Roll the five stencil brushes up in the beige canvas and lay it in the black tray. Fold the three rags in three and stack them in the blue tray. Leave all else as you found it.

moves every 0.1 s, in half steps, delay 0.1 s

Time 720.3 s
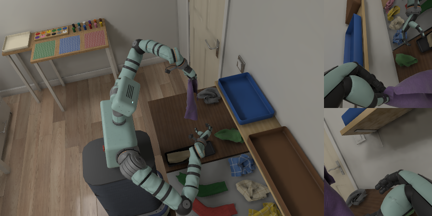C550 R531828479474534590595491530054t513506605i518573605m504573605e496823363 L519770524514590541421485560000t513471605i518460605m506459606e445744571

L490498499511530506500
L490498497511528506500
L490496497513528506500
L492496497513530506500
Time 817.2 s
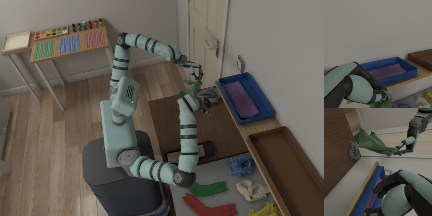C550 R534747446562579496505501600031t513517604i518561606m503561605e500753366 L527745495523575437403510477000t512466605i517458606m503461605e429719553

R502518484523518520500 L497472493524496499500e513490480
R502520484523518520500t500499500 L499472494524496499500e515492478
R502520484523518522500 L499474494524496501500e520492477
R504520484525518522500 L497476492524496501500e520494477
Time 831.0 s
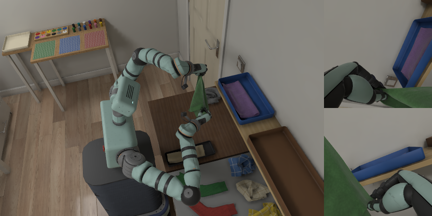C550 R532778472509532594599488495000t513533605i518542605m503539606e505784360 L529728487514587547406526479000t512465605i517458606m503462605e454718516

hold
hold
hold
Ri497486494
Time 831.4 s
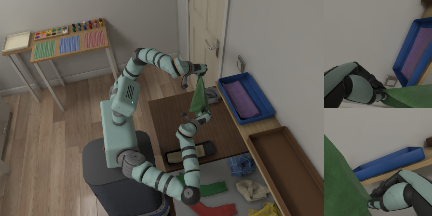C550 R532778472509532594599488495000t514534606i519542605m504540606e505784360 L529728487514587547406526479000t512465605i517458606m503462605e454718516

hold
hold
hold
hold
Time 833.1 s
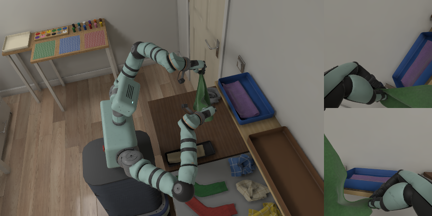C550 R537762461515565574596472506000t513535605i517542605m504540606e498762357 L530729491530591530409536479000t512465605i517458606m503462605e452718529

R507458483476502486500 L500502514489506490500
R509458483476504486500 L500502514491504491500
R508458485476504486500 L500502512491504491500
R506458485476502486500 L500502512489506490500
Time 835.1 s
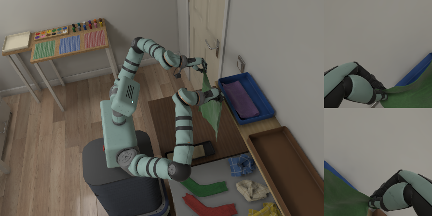C550 R545733449549584521583447519000t513535605i517542605m504540606e496743369 L534733498553584504417553481000t512465605i517458605m503462605e449727552

hold
hold
hold
hold
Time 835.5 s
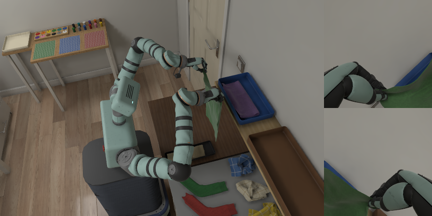C550 R545733449549584521583447519000t513535605i517542605m504540606e496743369 L534733498553584504417553482000t512465605i517458605m503462605e449727552

hold
hold
hold
hold
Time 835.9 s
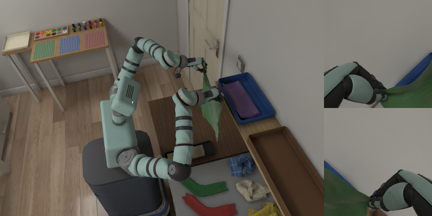C550 R545733449549584521583447519000t513535605i517542605m504540606e496743369 L534733498553584504417553482000t512465605i517458605m503462605e449727552

hold
hold
hold
hold
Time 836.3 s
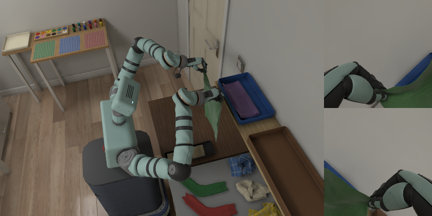C550 R545733449549584521583447519000t513535605i517542605m504540606e496743369 L534733498553584504417553482000t512465605i517458605m503462605e449727552

hold
hold
hold
hold
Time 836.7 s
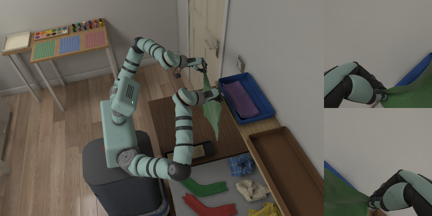C550 R545733449549584521583447519000t513535605i517542605m504540606e496743369 L534733498553584504417553482000t512465605i517458605m503462605e449727552

hold
hold
hold
hold
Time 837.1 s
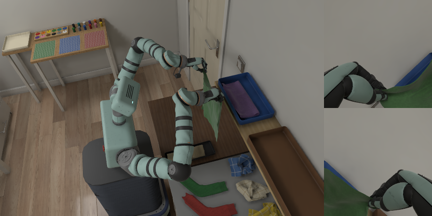C550 R545733449549584521583447519000t513535605i517542605m504540606e496743369 L534733498553584504417553482000t512465605i517458605m503462605e449727552

hold
hold
hold
hold
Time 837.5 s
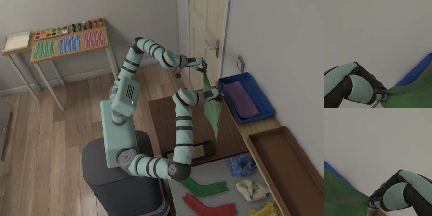C550 R545733449549584521583447519000t513535605i517542605m504540606e496743369 L534733498553584504417553482000t512465605i517458605m503462605e449727552

hold
hold
hold
hold
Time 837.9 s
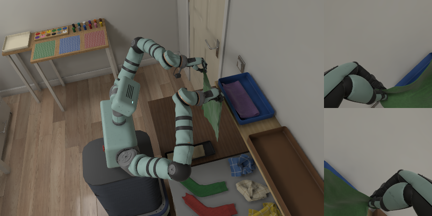C550 R545733449549584521583447519000t513535605i517542605m504540606e496743369 L534733498553584504417553482000t512465605i517458605m503462605e449727552

hold
hold
hold
hold
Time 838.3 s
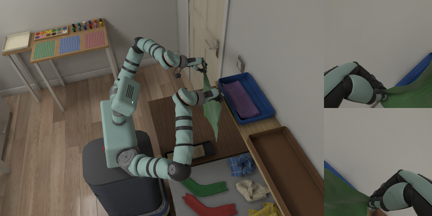C550 R545733449549584521583447519000t513535605i517542605m504540606e496743369 L534733498553584504417553482000t512465605i517458605m503462605e449727552

hold
hold
R498472502501500494500 L495474503501500494500
R497444504501500490500 L495450505501500490500
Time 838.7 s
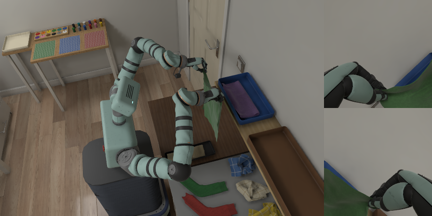C550 R546731449551583521582446518000t513535605i517542605m504540606e496742370 L534731498555584504418555482000t512465605i517458605m503462605e448727552

R497434506502500488500 L495440507502500488500
R497434506502500488500 L497438508504500488500
R499434504504500488500 L501436506504500488500
R502434502504500488500 L503438505502500488500
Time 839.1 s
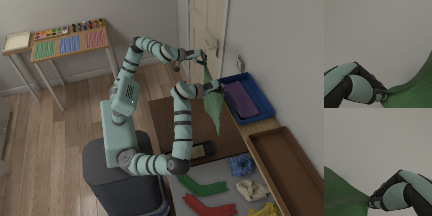C550 R546717450557579523577439517000t513535605i517542605m504540606e495738374 L534718500561579506423561483000t512465605i517458605m503462605e448725550

R504434503502500488500 L504438503502500488500
R506432503502500486500 L504434503504500486500
R508426503505500482500 L508428503505500482500
R512420504505500480500 L512422502505500480500e506490475
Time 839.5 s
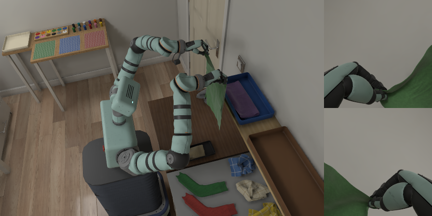C550 R548704451563574524572433517000t513535605i517542605m504540606e495735379 L536706501568573507428568484000t512465605i517458605m503462605e448724547

R520418505505500480500 L518418505505500480500
R525420506505500479500 L523420505503500480500
R529436506505500479500 L529434506503500478500
R533452509505500479500 L535452509505500479500
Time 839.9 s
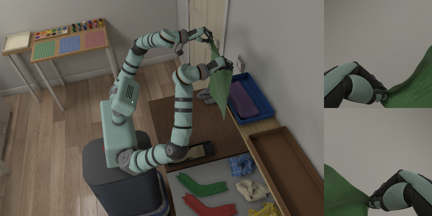C550 R554686452574562526561422514000t513535605i517542605m504540606e494731389 L542687502578562509440579486000t512465605i517458605m503462605e451721539

R537472509505500480500 L537472509505500480500
R539488510504500484500 L539488510504500484500
R543494510504500486500 L543494510504500486500
R545496513504500486500 L545496511502500486500
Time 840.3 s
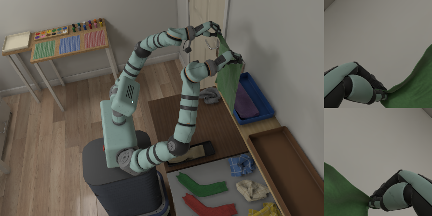C550 R564682454580552528551415512000t513535605i517542605m504540606e497733393 L552683504585552511449585489000t512465605i517458605m503462605e456724536

R545496513504500486500 L545498511502500486500
R543498512504500486500e509508520 L545498513502500488500
R543502510501500490500 L543500512501500490500
R541504510501500492500 L541504510501500492500
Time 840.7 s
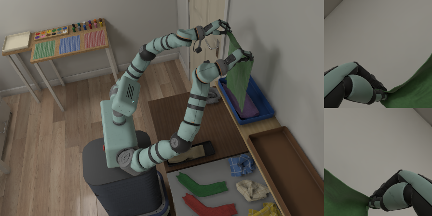C550 R575682457585545529544411510000t513535605i517542605m504540606e498735397 L563683507589545512456589490000t512465605i517458605m503462605e462727533

R539510512 L539510508503500494500e523514479
R537514509503500494500 L539516510503500494500e523514481
R533514509503500494500 L533516511501500494500
R531516509501500494500 L529516508
